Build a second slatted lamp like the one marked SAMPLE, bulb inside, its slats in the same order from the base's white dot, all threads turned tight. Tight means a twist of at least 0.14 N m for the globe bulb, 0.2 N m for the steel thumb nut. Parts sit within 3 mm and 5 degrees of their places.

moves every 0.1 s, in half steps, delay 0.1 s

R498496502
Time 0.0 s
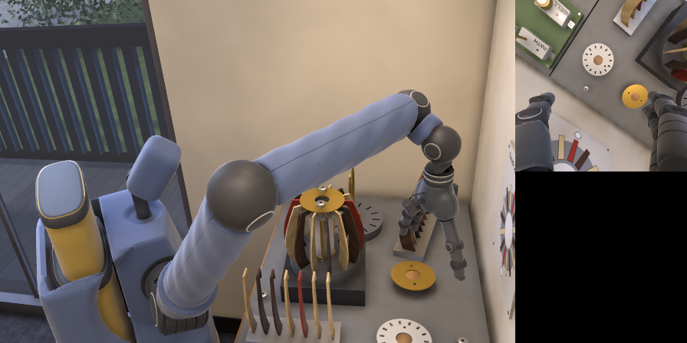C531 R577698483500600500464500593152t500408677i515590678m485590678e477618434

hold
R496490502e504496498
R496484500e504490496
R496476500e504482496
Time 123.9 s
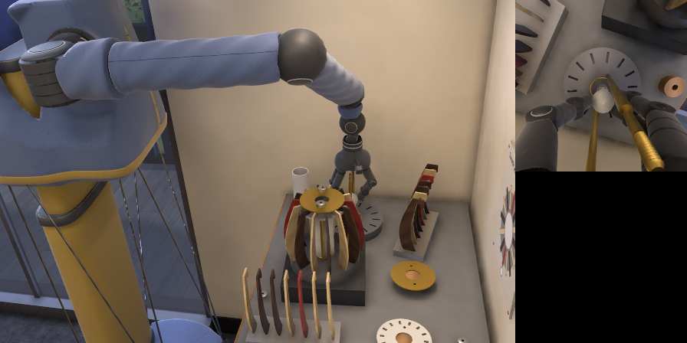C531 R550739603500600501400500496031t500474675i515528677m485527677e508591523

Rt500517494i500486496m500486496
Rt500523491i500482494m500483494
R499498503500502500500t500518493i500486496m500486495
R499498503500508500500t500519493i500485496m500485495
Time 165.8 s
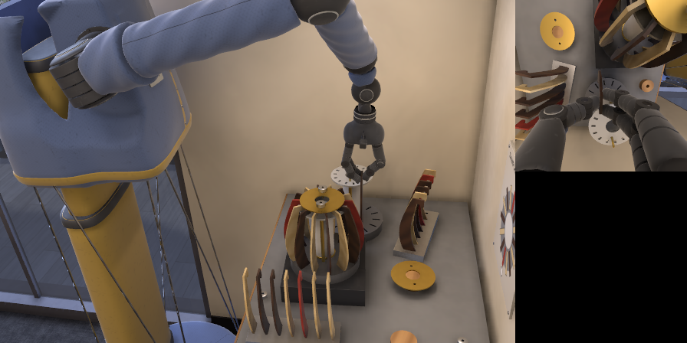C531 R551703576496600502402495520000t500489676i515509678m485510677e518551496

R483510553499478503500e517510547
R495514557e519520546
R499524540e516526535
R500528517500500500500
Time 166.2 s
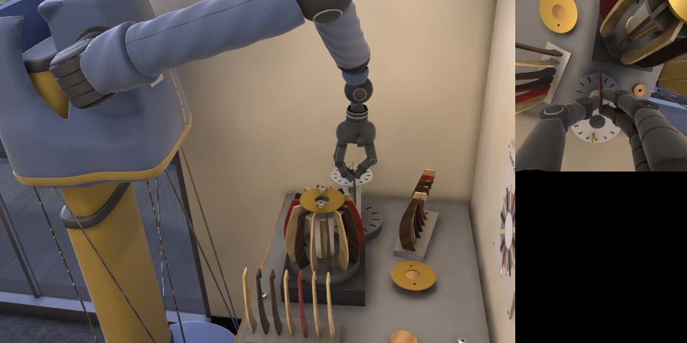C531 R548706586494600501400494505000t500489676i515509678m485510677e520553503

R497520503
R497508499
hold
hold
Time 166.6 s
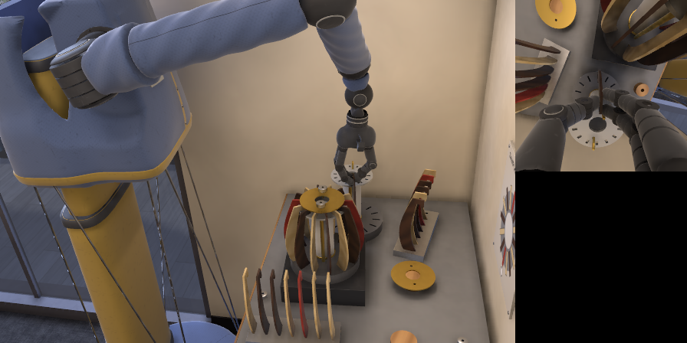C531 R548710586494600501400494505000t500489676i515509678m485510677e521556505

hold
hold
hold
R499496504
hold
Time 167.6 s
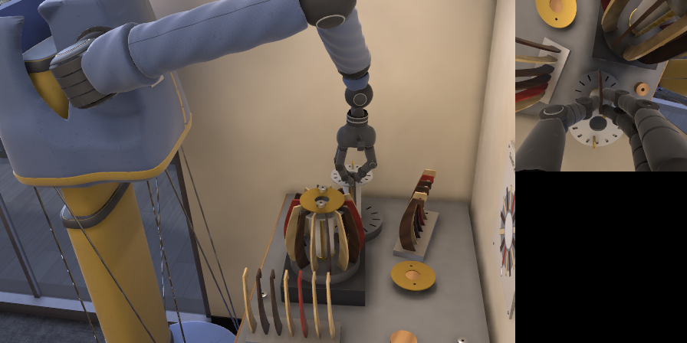C531 R548711587494600501400494505000t500489676i515509678m485510677e522556506

R501510502
R499508503
R497506503
hold
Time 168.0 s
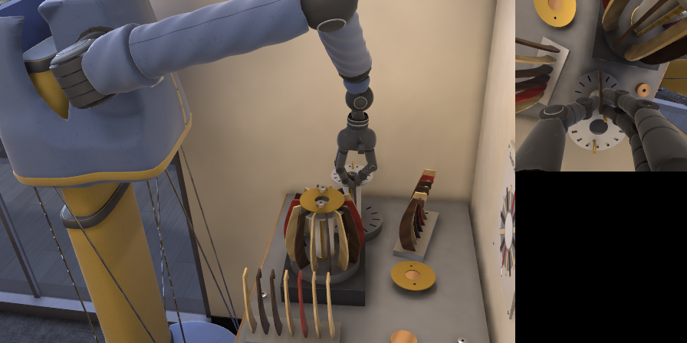C531 R549713587494600501400494505000t500489676i515509678m485510677e522558506

R499502503
R499502503
Rt500527485m500478489
hold
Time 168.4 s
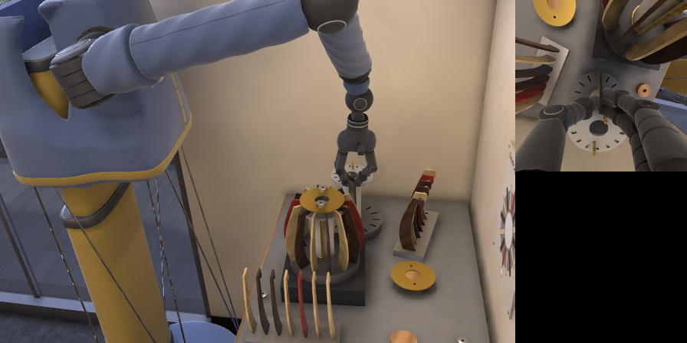C531 R549714587494600501400494505000t500489676i515509678m485510677e522559506

hold
Rt500516493i500487495m500488495
Rt500502500i500499500m500499500
Rt500499500i500501500m500501500
Rt500498500i500502500m500502500
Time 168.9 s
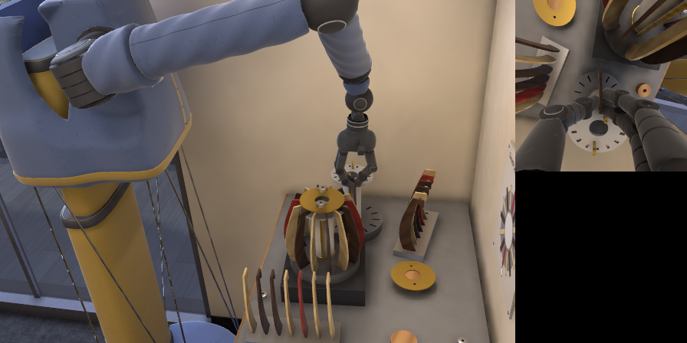C531 R549714587494600501400494505001t500487676i515510679m485511678e522559506

Rt500497499i500503499m500503499
Rt500497499
Rm500502500
hold
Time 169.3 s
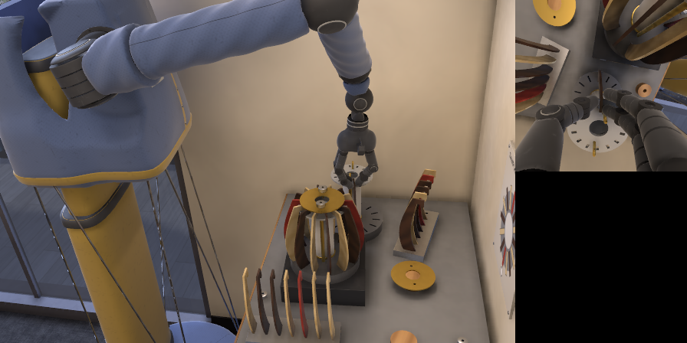C531 R549714587494600501400494505007t500484676i515513678m485513677e522559506

Ri500501500m500501500
R499496503
R499490503
R499484503
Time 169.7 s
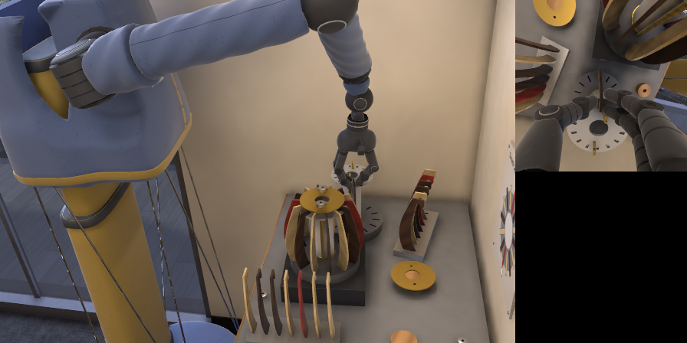C531 R549713587494600501400494505008t500483675i515514678m485514677e522559506

R499472503i500502500m500501500
R499454503t500500501
R512442504500514500500t500499501m500502500
R544442510499544498500m500501501e494484494
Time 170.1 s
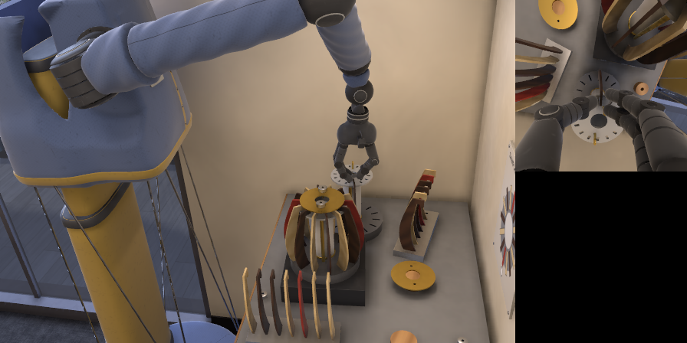C531 R549706587494600501400494506010t500483676i515516678m485515677e521555505

R574456516499572496500e503508503
R592472521499588496500e512528515
R597490521497594497500
R597498521494594496500
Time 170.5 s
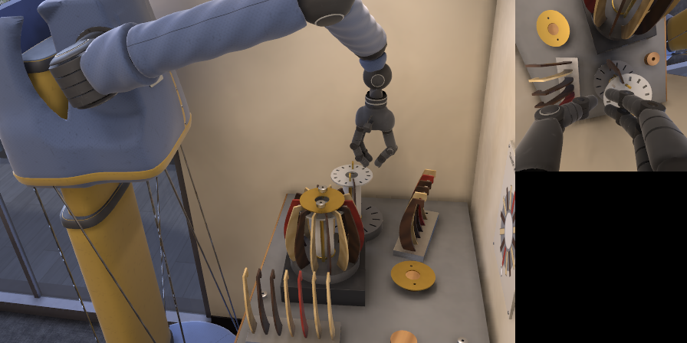C531 R566698590497600502418496558011t500483676i515516678m485516678e521555505

R597498521494596496500
R595498522494594496500e522552556
R597498521492594496500e521552571
R597500521492594496500e521560584
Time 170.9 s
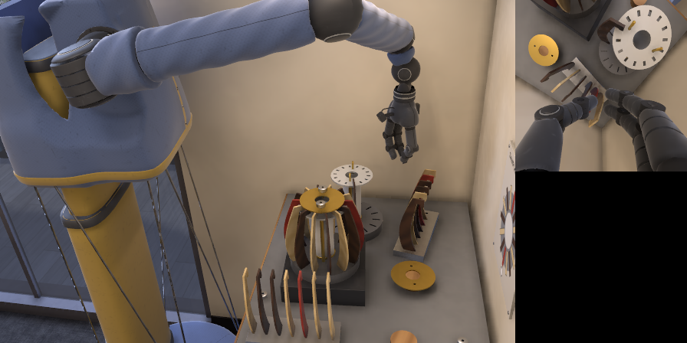C531 R588699593499600499476500597011t500483676i515516678m485516678e525566514

R592512521493590498500e519572589
R583532518494580500500e515580597
R560544515496560499500e510576588
R527546510497530497500e505554549
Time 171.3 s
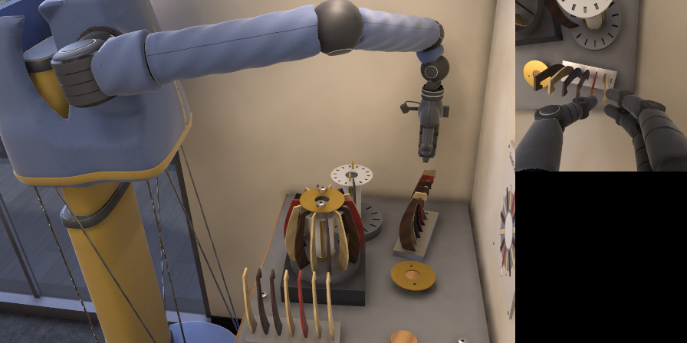C531 R607703597496600496538505592011t500483676i515516678m485516678e529579532

R505534502
R495518498
hold
hold
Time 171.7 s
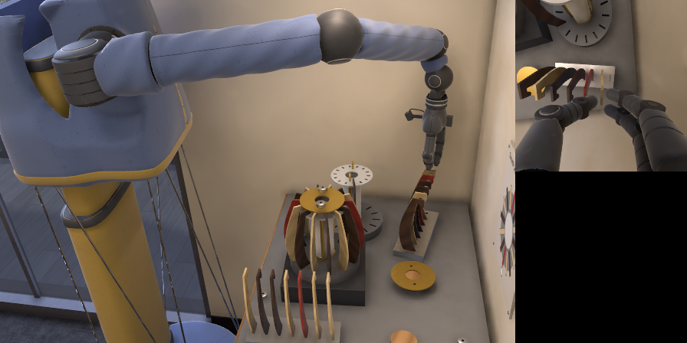C531 R609709597497600495545505589011t500483676i515516678m485516678e530586537

R499498503
R499506504
R500522506
R498534505
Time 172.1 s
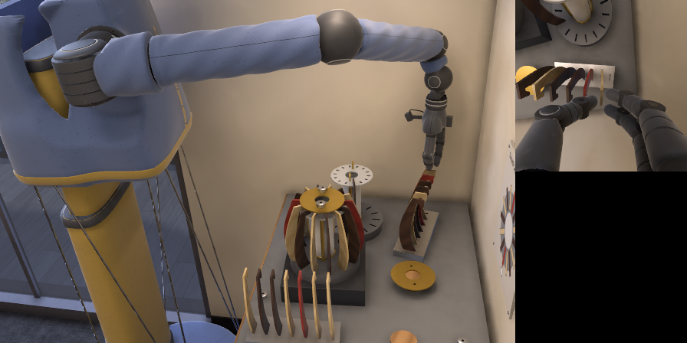C531 R609711598497600495545505589011t500483676i515516678m485516678e530586537

R497534503
R497524503
hold
hold
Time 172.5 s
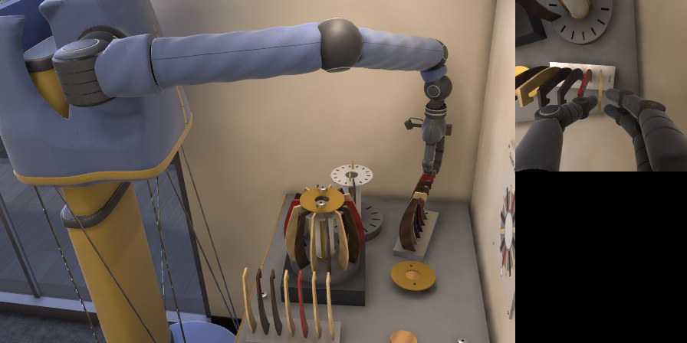C531 R609717598497600495545505589011t500483676i515516678m485516678e530591539

hold
hold
hold
Rt500503500i500497500m500496500
Rt500504500i500496500m500494500
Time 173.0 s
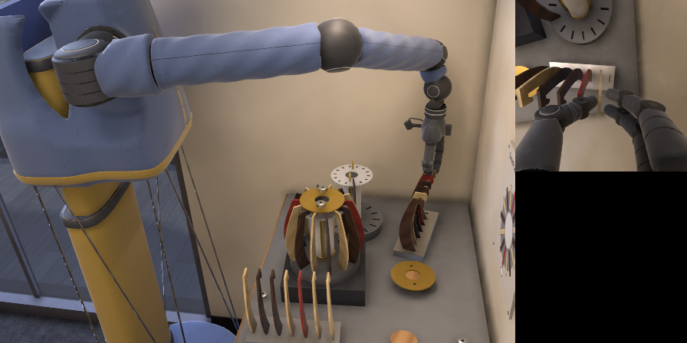C531 R609717598497600495545505589011t500483676i515516678m485516678e530592539

Rt500504500i500496500
Rt500504500i500496500m500494499
Rt500499500i500496500
Ri500496500m500499499
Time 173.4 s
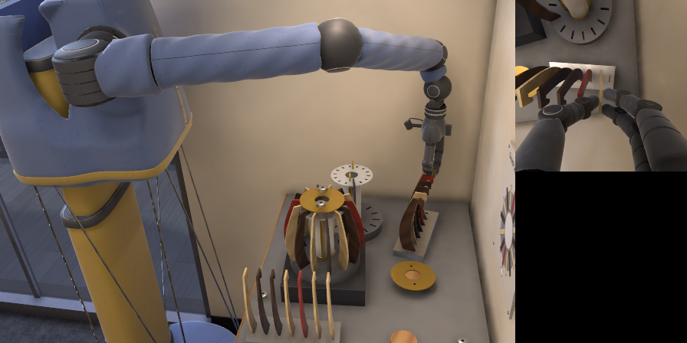C531 R609717598497600495545505589003t500486677i515512678m485511678e530592539

Rt500501500i500501500m500499500
Rt500513495i500494497m500492497
Rt500524489i500486493m500484493
Rt500530483i500478489m500477488
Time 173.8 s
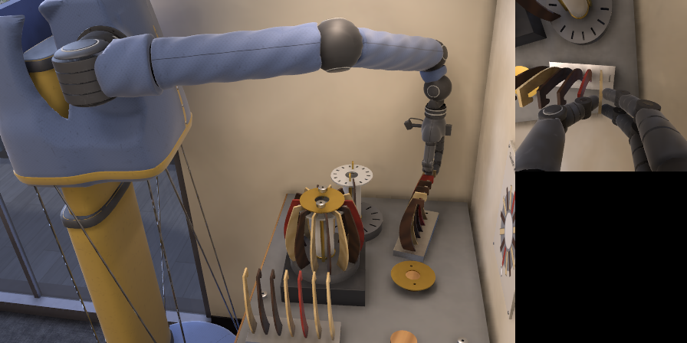C531 R609717598497600495545505589001t500487676i515510678m485510678e530592539

Rm500476488
R496482501
R496466499
R497458499
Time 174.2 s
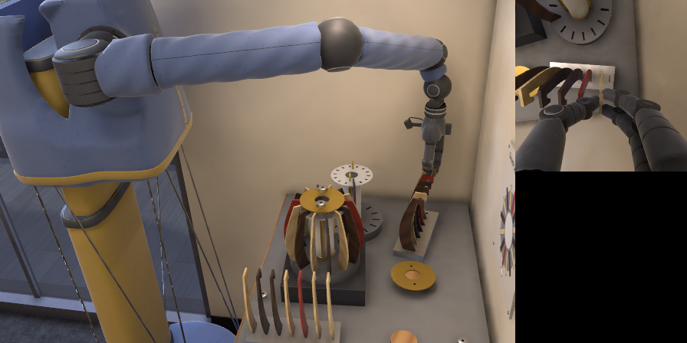C531 R609715598497600496545505589000t500488676i515510677m485509678e530591538

R498466501
R498480501
hold
R499498503
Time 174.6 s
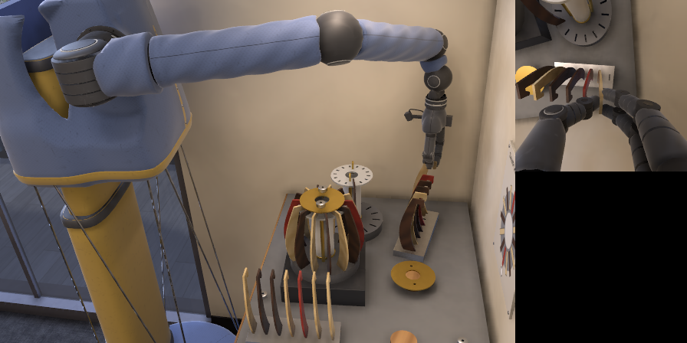C531 R609710598497600496545505589000t500489676i515510677m485509678e530587537

hold
R495496504
R479488514
R461480529500498500500e499482503
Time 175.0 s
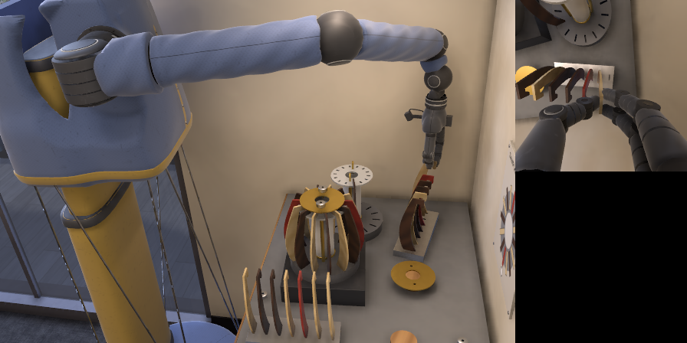C531 R609710598497600495545505589000t500489676i515510677m485509678e530587537

R439470545500484500500e498472494
R424464554500466500500e497464497
R435470544502440499500
R456484526503416501500
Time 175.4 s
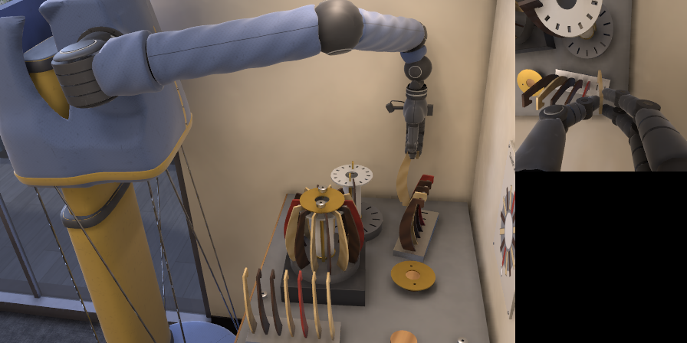C531 R596704608499600495528505596000t500489676i515510677m485509678e529580534

R475492509503406501500
R484498503503404501500e494462502
R487498498503404501500e493456505
R485498501503404503500
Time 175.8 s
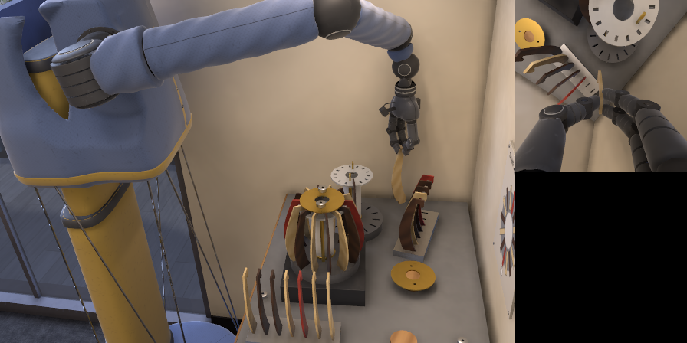C531 R591703609501600497460503592000t500489676i515510677m485509678e528570533

R485496501503402503500
R485496501503404501500t500527485i500478489
R485496501503404501500e491462518
R485498501501404502500e491464529
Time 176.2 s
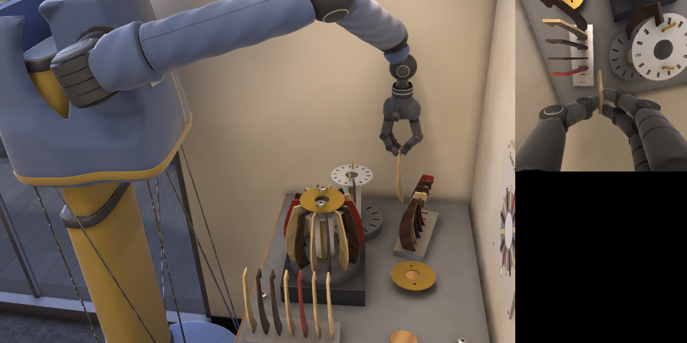C531 R588703609501600500409501542000t500489676i515510677m485509678e526561534

R488496502501404502500e490466533
R485498501501404502500e489466536
R485496501499404503500
R485496501499404503500
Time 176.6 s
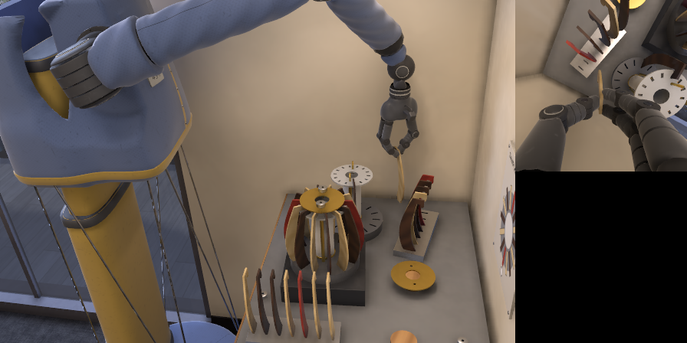C531 R585703609499600500404499472000t500489676i515510677m485509678e524552541

R486498503499404503500
R487498500499404503500e483470555
R485496501498404501500
R484496502498406501500
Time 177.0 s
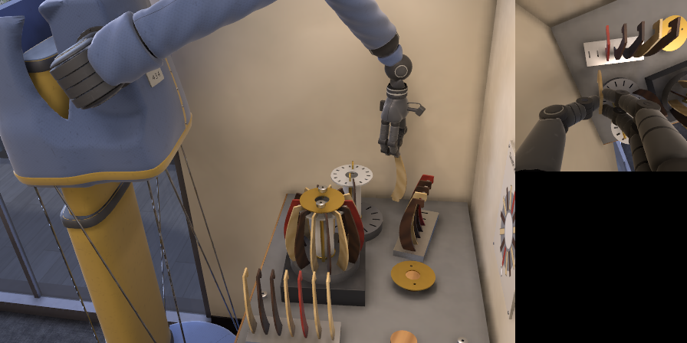C531 R583703608498600498447497415000t500489676i515510677m485509678e520543551

R477498500498414501500e492488520
R471500497498426501500e505504483
R457504492498444501500e511512458
R443504488500464500500e511512447
